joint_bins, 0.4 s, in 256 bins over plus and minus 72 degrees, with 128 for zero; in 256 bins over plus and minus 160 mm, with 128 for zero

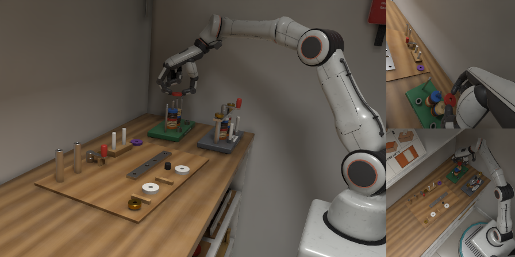R joints 23 30 62 9 81 -86, 733 -154 1000, 0 1 -100, 84 54 0, 19, tips 24 39 154, 24 94 156, 9 64 89, -15 61 80, -31 59 72. Torso joints 363. Base. Camera 168 930 1276, 39 -87 -31, -90 -43 9

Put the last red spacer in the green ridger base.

129 130 127 128 129 127 7 128 128 128 128 128 128 128 128 128 128 128 128 128 128 128 128 128 128 128
